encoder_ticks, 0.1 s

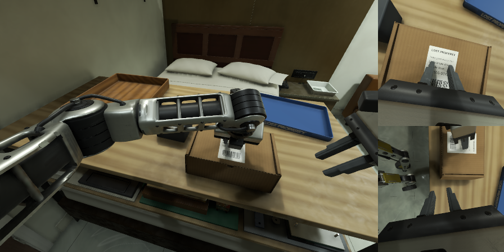R joints 134 90 -122 128 -74 75 -51, 348 -280 1020, 21 36 -91, 98 -4 21, 28. L joints 80 -3 -86 83 -129 84 72, 488 -124 944, 49 -12 -86, -25 -97 0, 32. Torso joints 405. Base. Head 2 39. Camera 126 2 1289, 78 2 -62, 3 -100 0
3567,3069,657,3509,1207,2905,1463,28,2964,2015,1073,2992,585,2999,2864,32,405,0,0,2048,2065,2487

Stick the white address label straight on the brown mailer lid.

3567,3069,658,3507,1208,2906,1461,28,2973,1983,1084,2884,600,2959,2796,32,405,0,0,2048,2067,2487
